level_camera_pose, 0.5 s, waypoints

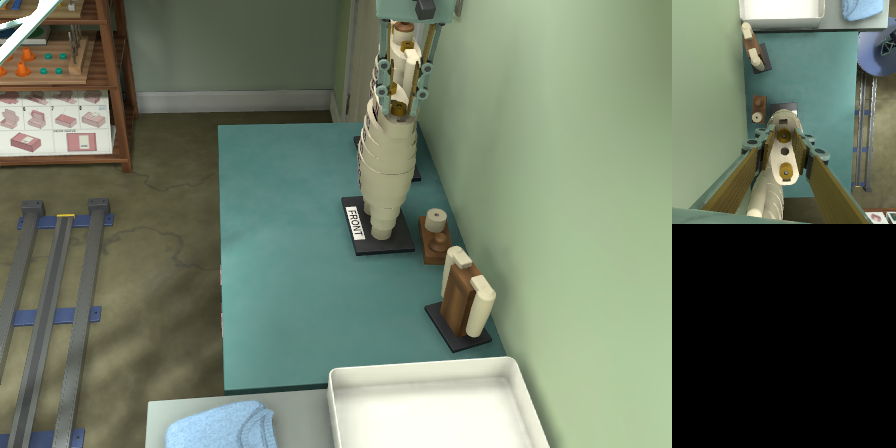R 156 681 1100, 0 100 0, -100 0 3, 33. Base. Camera 1010, 4 66 75, 100 -7 0
R539670525500600500400500503033 B500500500

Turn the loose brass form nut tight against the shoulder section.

R539670525500600500430500428033
